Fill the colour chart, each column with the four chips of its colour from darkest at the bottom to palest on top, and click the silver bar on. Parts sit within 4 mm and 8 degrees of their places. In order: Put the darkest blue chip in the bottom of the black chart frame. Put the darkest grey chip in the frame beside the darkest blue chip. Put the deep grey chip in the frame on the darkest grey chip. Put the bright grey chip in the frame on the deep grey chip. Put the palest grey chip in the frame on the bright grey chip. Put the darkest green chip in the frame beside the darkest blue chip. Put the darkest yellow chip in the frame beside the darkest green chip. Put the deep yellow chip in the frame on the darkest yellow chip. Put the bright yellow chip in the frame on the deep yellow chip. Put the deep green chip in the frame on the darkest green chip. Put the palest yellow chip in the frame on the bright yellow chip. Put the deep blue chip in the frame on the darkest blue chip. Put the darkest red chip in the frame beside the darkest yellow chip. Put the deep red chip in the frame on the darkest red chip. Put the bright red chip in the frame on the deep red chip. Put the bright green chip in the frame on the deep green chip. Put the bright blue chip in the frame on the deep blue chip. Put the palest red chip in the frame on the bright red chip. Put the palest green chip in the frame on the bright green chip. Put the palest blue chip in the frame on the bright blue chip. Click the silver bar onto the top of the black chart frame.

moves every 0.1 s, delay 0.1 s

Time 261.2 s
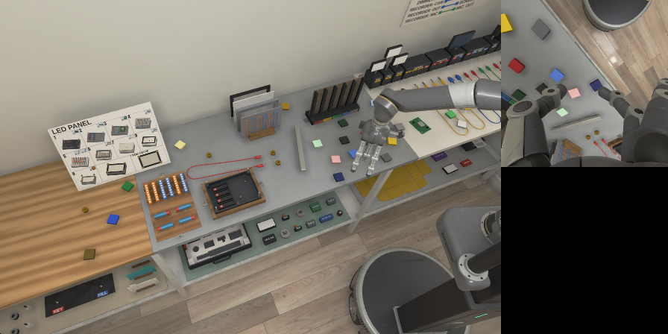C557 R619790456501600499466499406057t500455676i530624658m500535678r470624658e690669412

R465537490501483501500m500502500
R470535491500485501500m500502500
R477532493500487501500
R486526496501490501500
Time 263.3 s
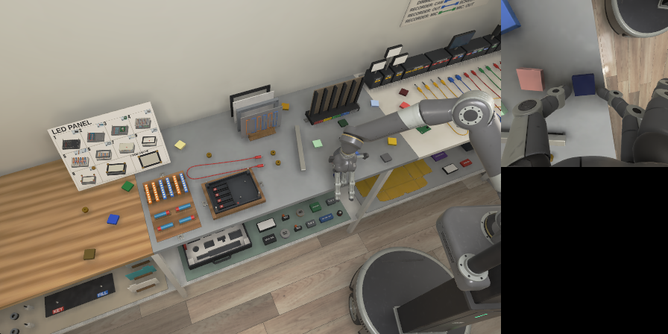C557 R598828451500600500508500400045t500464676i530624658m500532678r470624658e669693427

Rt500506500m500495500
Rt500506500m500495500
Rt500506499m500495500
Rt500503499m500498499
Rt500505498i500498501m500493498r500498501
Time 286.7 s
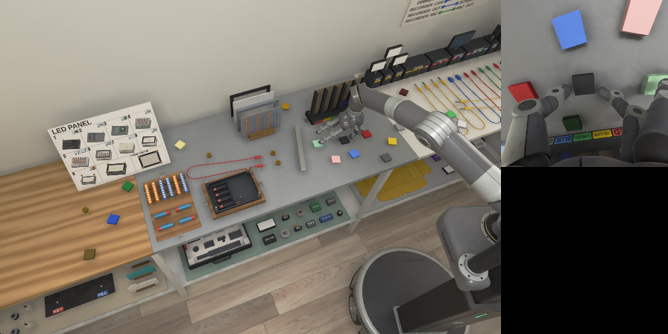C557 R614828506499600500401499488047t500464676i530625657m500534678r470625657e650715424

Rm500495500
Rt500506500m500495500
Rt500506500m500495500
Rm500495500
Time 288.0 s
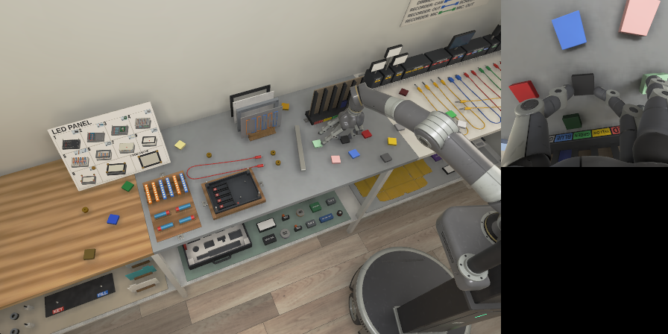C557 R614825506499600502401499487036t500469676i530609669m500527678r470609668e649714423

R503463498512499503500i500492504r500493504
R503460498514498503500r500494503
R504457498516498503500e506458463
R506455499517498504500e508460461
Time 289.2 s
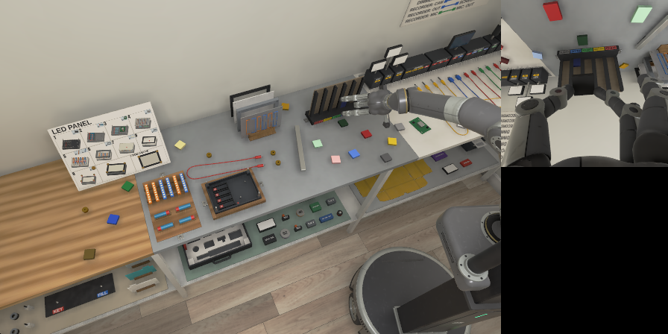C557 R625769507478571567403494475036t500469676i530600673m500528678r470600673e668668384

R524468515517499503500
R526475523517499503500
R521490533518498504500e511501526
R514504540519498504500
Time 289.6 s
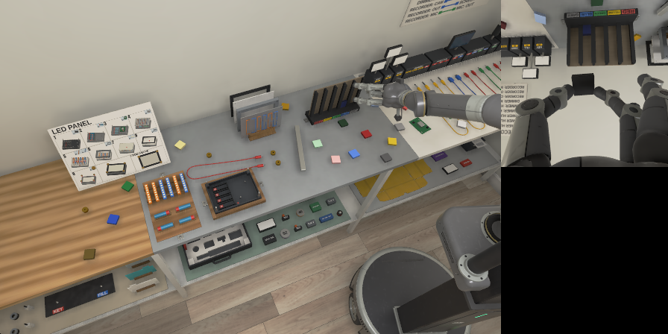C557 R635755516473550582404495471036t500469676i530600673m500528678r470600673e680661384

R504517541518498504500
R498523540518497505500
R495527540518497505500
R493528539518498504500
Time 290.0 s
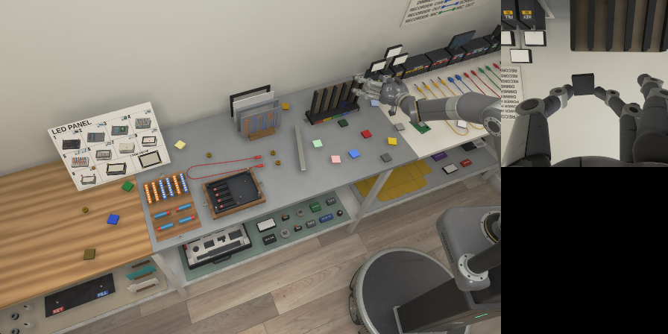C557 R636762534467524591406497467036t500469676i530600673m500527678r470600673e673671401

R491526534517498504500
R491523529514498503500
R494518523511499502500
R494514517508499502500
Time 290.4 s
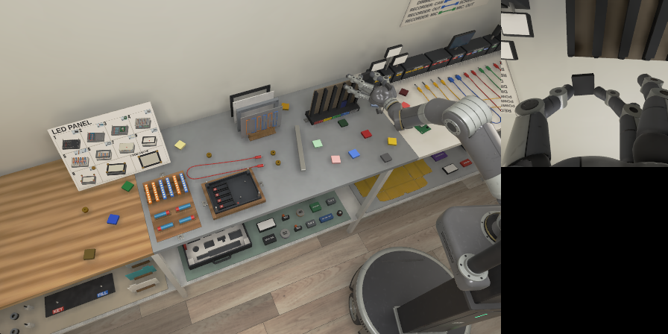C557 R633771548464502593407500464036t500469676i530600673m500528678r470600673e661692419

R495510511505499501500
R498506507
R500502503501500500500
hold
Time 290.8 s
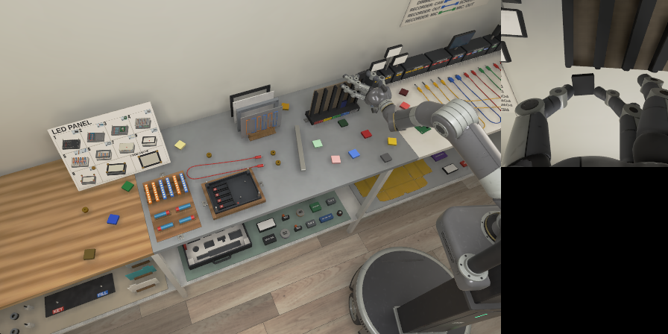C557 R631775553463495593407501463036t500469676i530600673m500528678r470600673e659702425

hold
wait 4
R500503501
R500507502501499500500
R500508502
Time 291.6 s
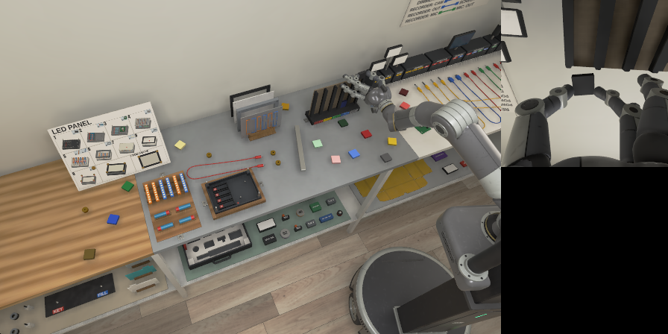C557 R631775553463495593407501463036t500469676i530600673m500528678r470600673e658703425

R501506501
R499502500500500501500
R498501499499500503500
R500502500497499508500
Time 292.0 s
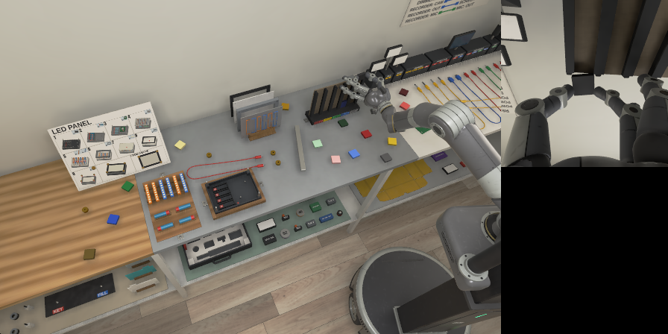C557 R631777553462494592407501462036t500469676i530600673m500528678r470600673e658705427

R503502501496499511500
R502501503497499508500
R500500503
R499502502499500500500
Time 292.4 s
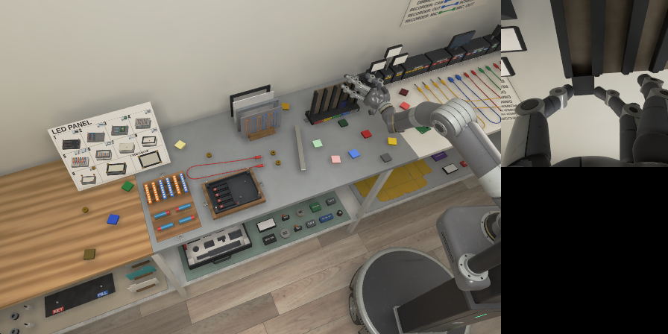C557 R631778554462494592408487462035t500469676i530600673m500527678r470600673e660705429

R500503501498500499500
R500502500
hold
hold
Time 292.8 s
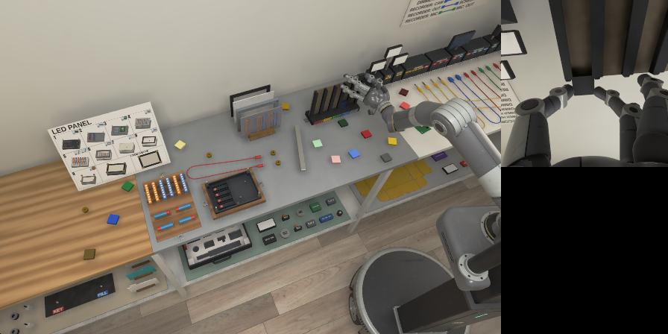C557 R631779555462496592409487462035t500469676i530600673m500527678r470600673e660705429

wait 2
R500501500
R500503500t500504499m500493498
Rt500501500m500498500
R500501500t500499500m500501500
Rt500498500m500502500
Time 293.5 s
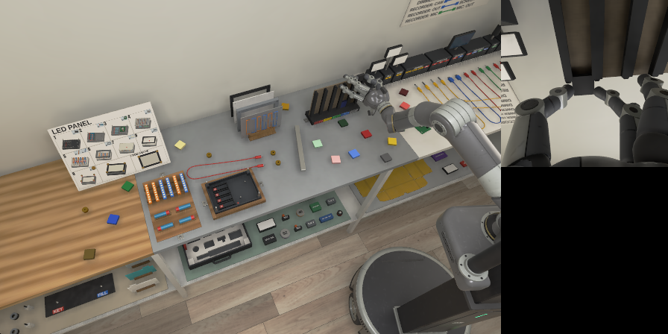C557 R631780555462496592409487462036t500468676i530600673m500527678r470600673e660706429

R501500498t500497500m500503500
R504496491498500500500t500496500m500504500
R507491482496500499500t500492500i500512493m500509500r500512493
R511485471492501497500t500494500i500518489r500518489
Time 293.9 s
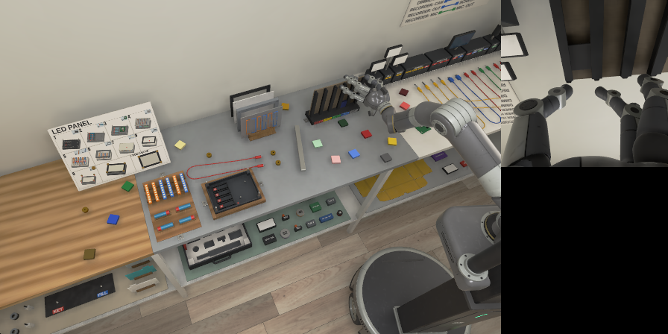C557 R631780553462497592409487462042t500466676i530600673m500531679r470600673e661704428

R514483464487501495500i500518488r500519488
R516481460484501495500i500513490r500512491
R518481457482501494500i500508494r500507494
R518482455481501494500t500499500r500503497
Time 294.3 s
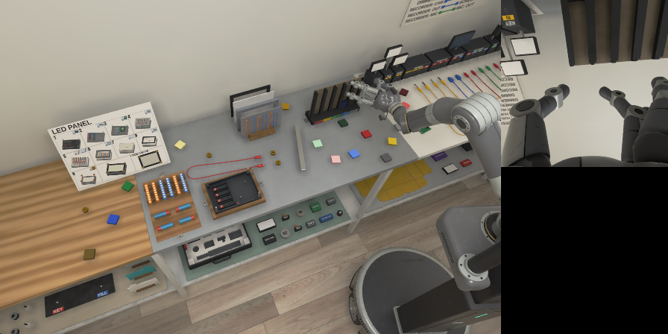C557 R637773538463515592407486465055t500460676i530619661m500538679r470621660e666684415

R518483455481501494500i500503498r500503497
R518485455481501494500r500503497
R518487455481501494500r500503497
R517489454481501494500r500506494
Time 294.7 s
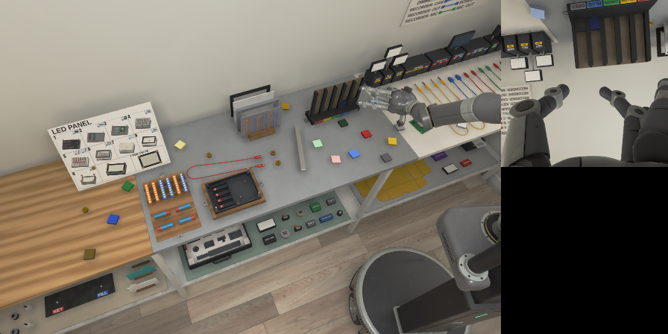C557 R645766518467542585406486470056t500460676i530624657m500538678r470618663e683664395

R517491456482501494500
R513495466485501495500
R509499476489501496500
R506501481491500497500
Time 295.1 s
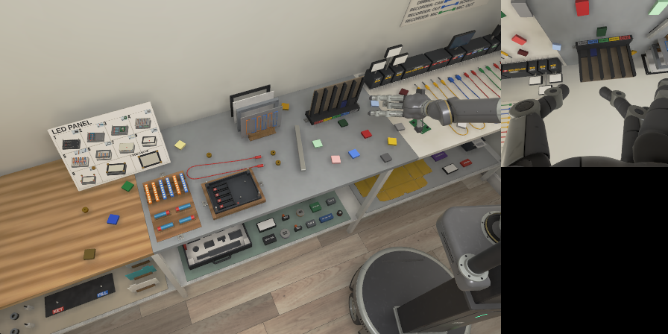C557 R653763499472563572404487474056t500459676i530625657m500538678r470619662e699655380

R506500481491500497500
R509502479490501497500
R510512471487501496500
R511522469484501494500
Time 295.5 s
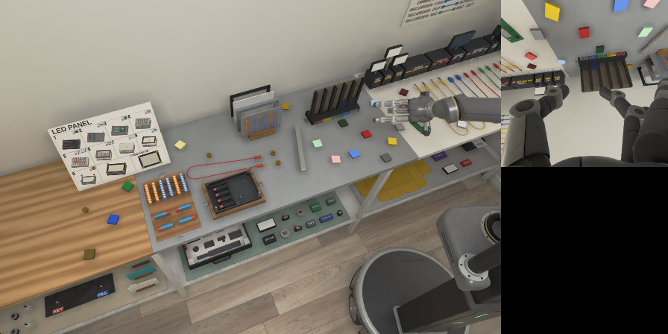C557 R656764490475574563404488476056t500459676i530624657m500538678r470619662e703653374

R508528478485501494500
R504532488486501495500
R501538494485501495500
R500544498483501495500
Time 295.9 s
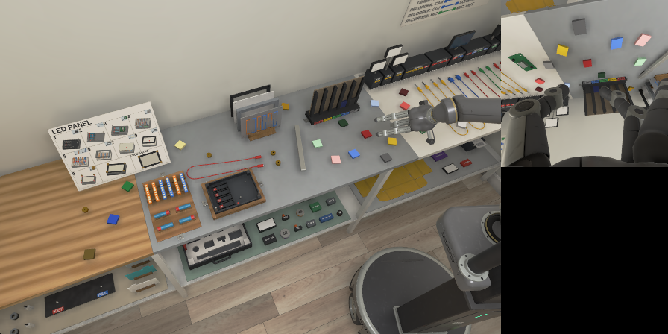C557 R660776480483587546403491479056t500459676i530624657m500538678r470619662e699654376

R500549501482501495500
R499550503482501494500
R498547503483501495500
R499542502485500496500e470531538
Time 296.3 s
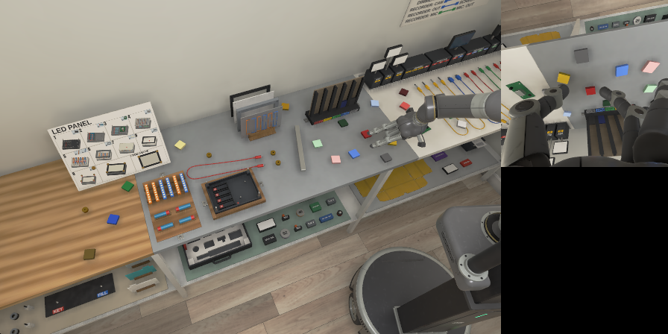C557 R660797479492597522402495483056t500459676i530624657m500538678r470619662e682663393

R500535502488500496500
R500527501491500497500
R500519501494500499500
R501511501
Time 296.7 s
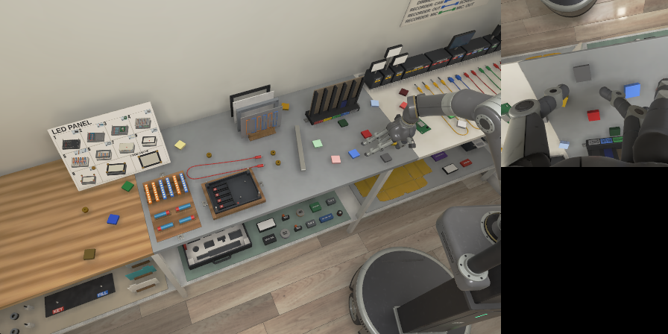C557 R659813480498600502401499484056t500459676i530624657m500538678r470619662e671676407

R500505500499500500500
hold
hold
hold
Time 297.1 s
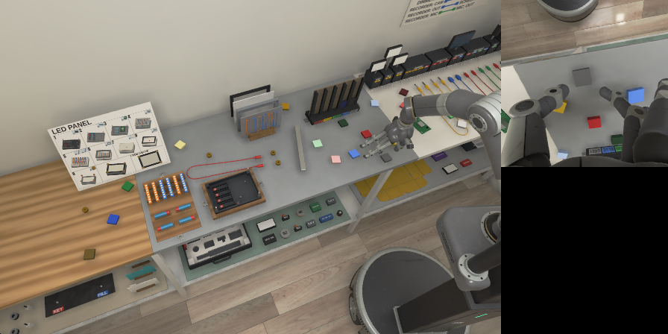C557 R659817480499600500401498484056t500459676i530624657m500538678r470619662e670678410

hold
hold
R501507500500499500500
R502514501500497499500
R502519501500496499500
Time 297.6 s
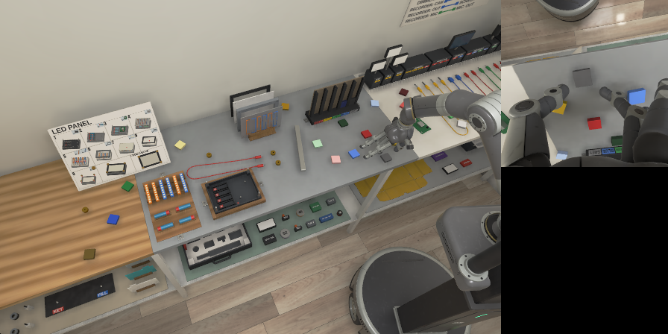C557 R660819480499600500402499483056t500459676i530624657m500538678r470619662e669679411

R500519500501496500500t500504500m500495500
R500517499501497500500t500505500m500494500
R501513500t500505500
R500509500t500505500m500494500
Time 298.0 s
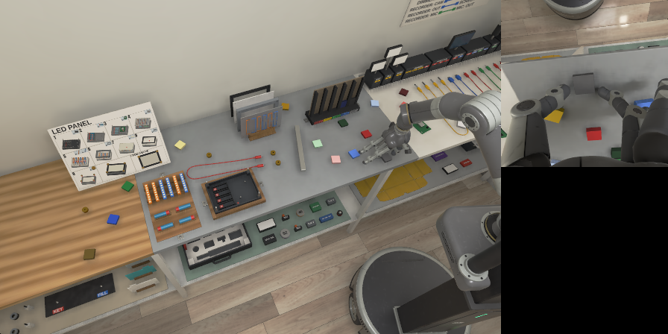C557 R660827480500600500403500478048t500462676i530624657m500534678r470619662e668683415

R500505500t500505500m500494500
R500503500t500505500
Rt500505500m500494500
Rt500505500m500494500
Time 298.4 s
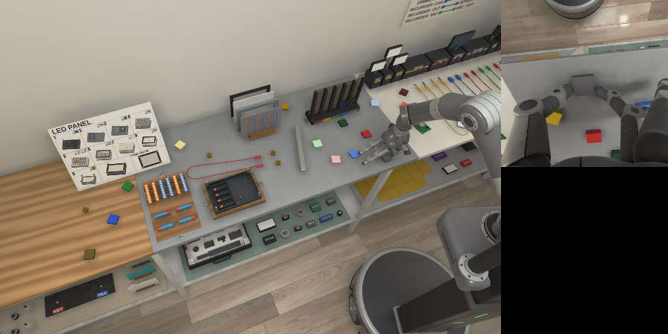C557 R660828480499600500403500477041t500466676i530624657m500530678r470619662e668684416

Rt500505500m500494500
Rt500501499m500498499
Rt500504499i500497502m500493498r500504496
Rt500505498i500493506m500491497r500499500
Ri500493506r500497503
R500502499t500505499i500492506r500497503
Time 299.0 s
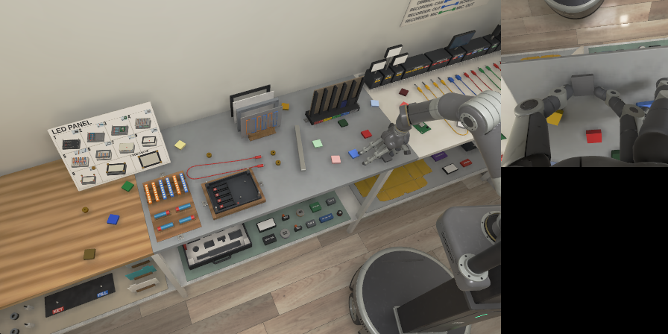C557 R660828480500600500403500477036t500468676i530621660m500527678r470617664e668684416

R500497499500500501500i500492506m500493498r500498501
R500490499501500501500i500492506r500497502
R501479500504500502500i500492505e505484485
R500470500508500503500i500493504
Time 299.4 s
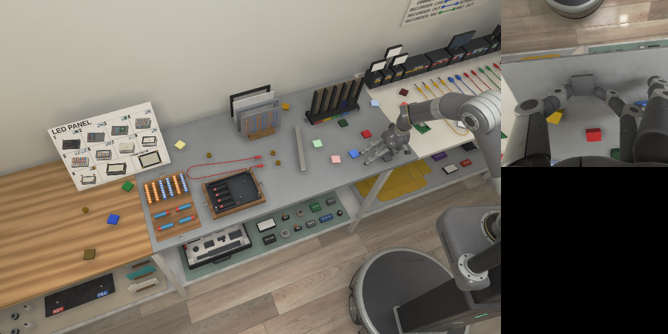C557 R660826480499600501403499477036t500468676i530612667m500527678r470610669e668682415

R499461500511499503500
R500455500514499504500i500494503r500503498
R500451502516499505500
R499450504517499505500
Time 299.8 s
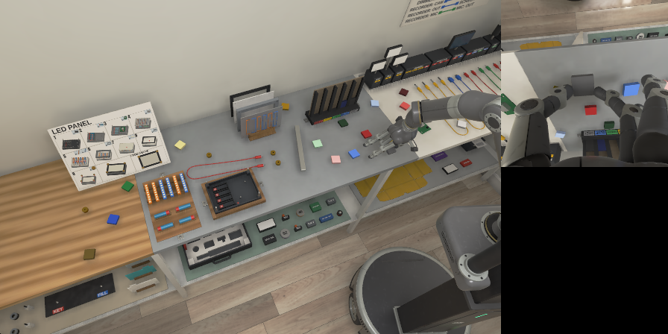C557 R659810480493598517403498476036t500468676i530605671m500527678r470608670e676670402

R497450505517499504500
R496450507517499504500
R495451510518499505500
R495452514518499505500
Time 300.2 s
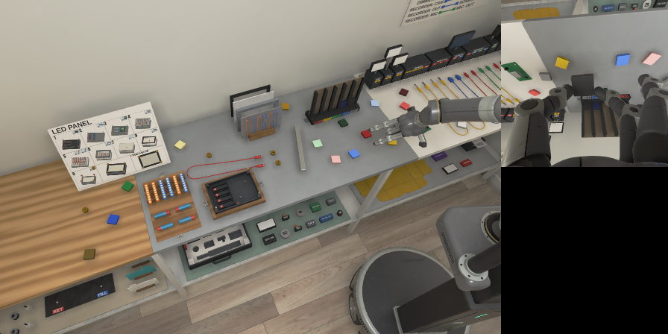C557 R658787483486590542404497474036t500468676i530601673m500527678r470611668e689658385

R494455517517498504500
R492458521517498504500
R489463528517499505500
R487467533518499505500
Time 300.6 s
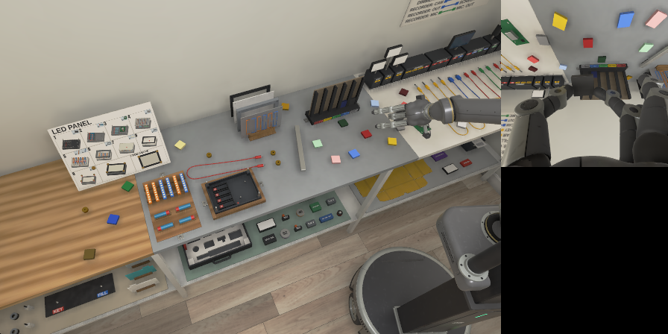C557 R655766491478574563405497470036t500468676i530601673m500527678r470611668e698654375

R487478535516500504500
R488489534514500504500e477509515
R487496534514499503500
R485503538515498504500
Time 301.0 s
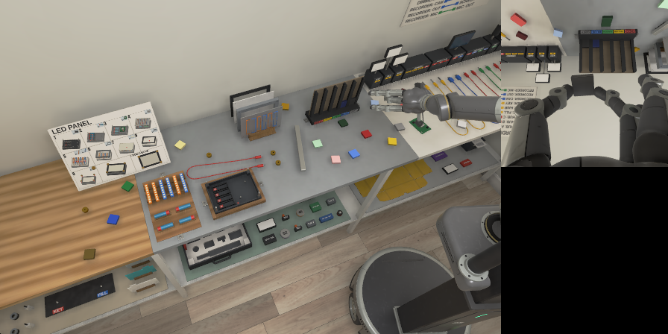C557 R649755506473556578405497469036t500468676i530601673m500527678r470611668e693656378

R483510545517498505500
R483518547518499505500e457533547
R482523546518499505500e467538555
R485526544518498505500e477543561
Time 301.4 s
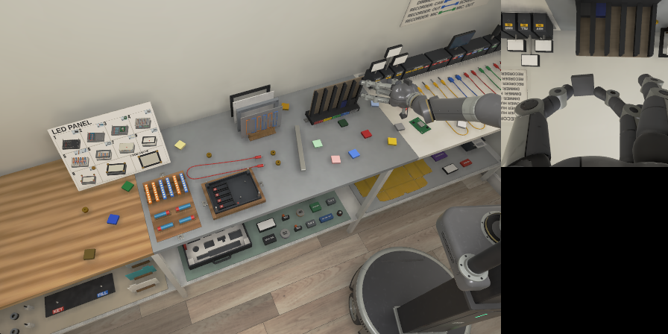C557 R641758525468534588406498466036t500468676i530601673m500527678r470611668e676666393

R486528543518498505500e485547563
R488527539517499505500e486550555
R490525533514499504500e485550543
R492520525511499503500e488542530
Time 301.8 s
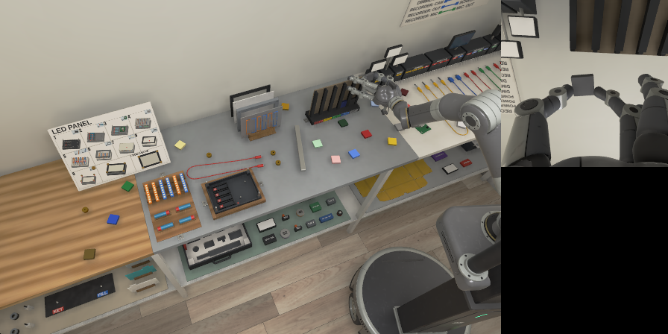C557 R634768544464508593407500464036t500468676i530601673m500527678r470611668e667685418

R495515518507500502500e492532521
R497510511504500501500
R499506506
R500503503501500500500
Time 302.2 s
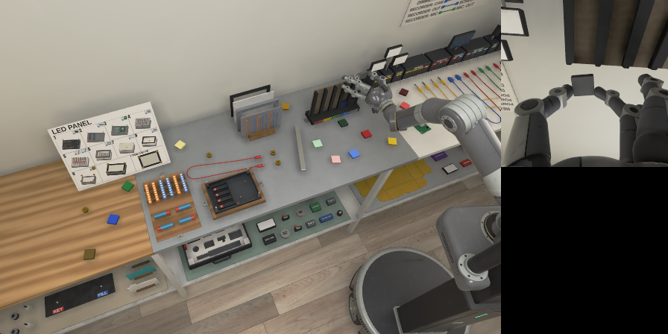C557 R631774552464495593407501464036t500468676i530601673m500527678r470611668e664699427

hold
hold
hold
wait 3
R500504502
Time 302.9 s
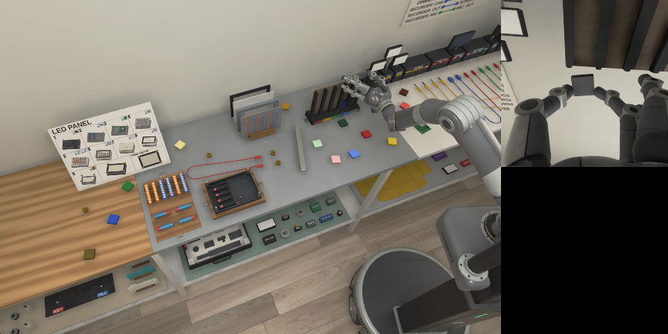C557 R631775553464495593407501464036t500468676i530601673m500527678r470611668e663700428

R499508503500500501500
R499509502
R499506500
R499503499500500501500
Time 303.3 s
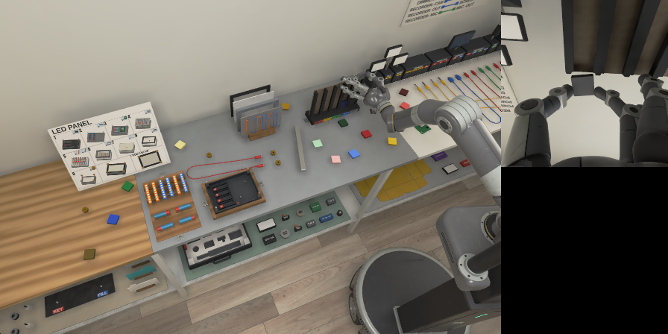C557 R631777554464494593407500464036t500468676i530601673m500527678r470611668e663703429

R499502500499500503500
R501501501497500507500
R502502502495499511500
R502501502497499508500
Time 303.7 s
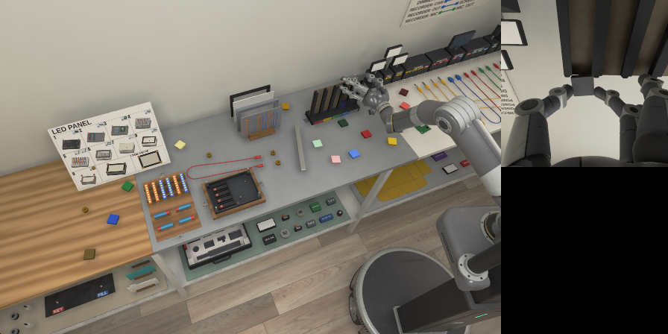C557 R630778554464494593407494464036t500468676i530601673m500527678r470611668e663703430

R500501503
R499502502499500500500
R500503501498500499500
R501502500
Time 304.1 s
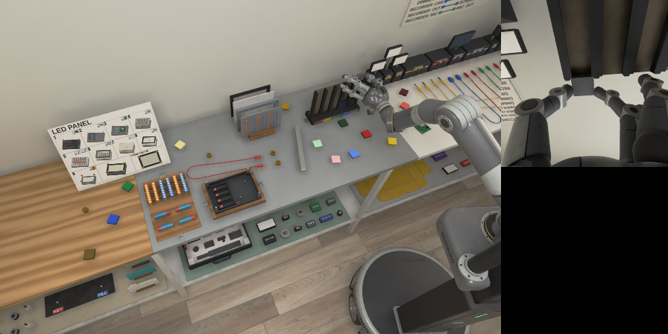C557 R631779555464495593408486463036t500468676i530601673m500527678r470611668e665704431

hold
R500500500
hold
hold
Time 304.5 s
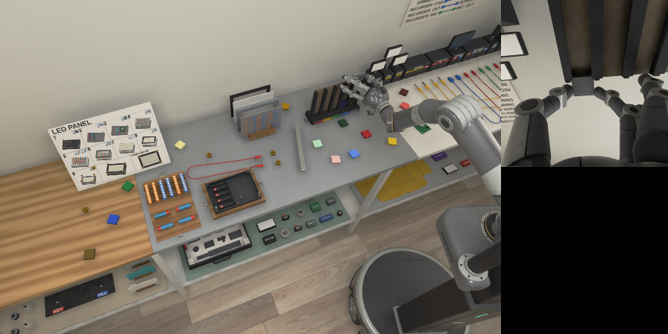C557 R631780555464496593408487463036t500468676i530601673m500527678r470611668e665704431

R500501500
R500503500t500504499m500495499
Rt500501500m500498500
R500501500t500499500m500501500
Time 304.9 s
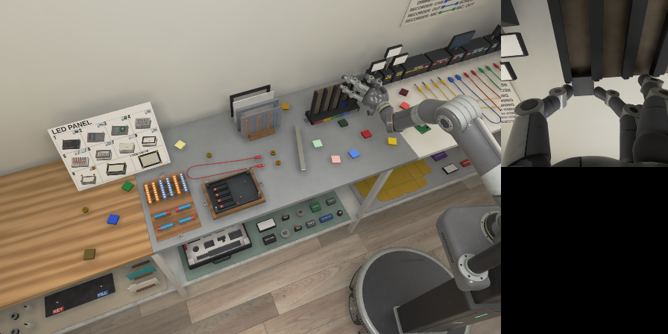C557 R631780555464496593408487463036t500468676i530601673m500527678r470611668e665704432

Rt500498500m500502500
R501500498t500496500m500503500
R504496491498500500500t500495500m500504500
R508490482495500499500t500491500i500511493m500509500r500507495
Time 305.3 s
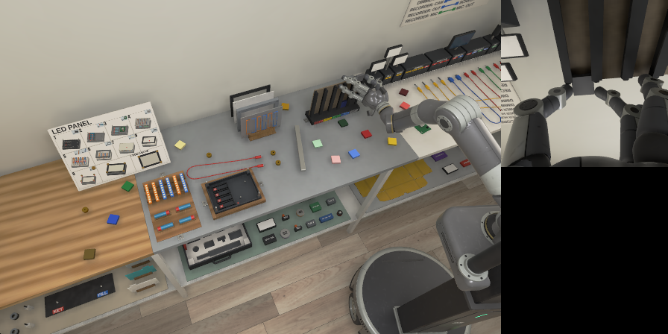C557 R631781555464496593408487463040t500466676i530601673m500529678r470611668e665704432

R512483474491501498500t500494500i500515490
R515480469487502497500t500497500i500516490
R518478466484502496500i500511492r500505496
R520477466483501495500i500508494m500501500r500505496
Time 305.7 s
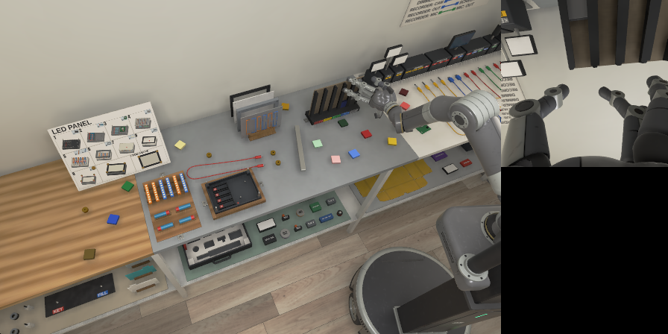C557 R636775544465509593407485467055t500459676i530614665m500537678r470615665e669689422

R524476467482502495500i500506495r500505496
R526476468481502495500i500505496r500505496
R530476471480502495500r500505495
R534478477481502496500r500504496
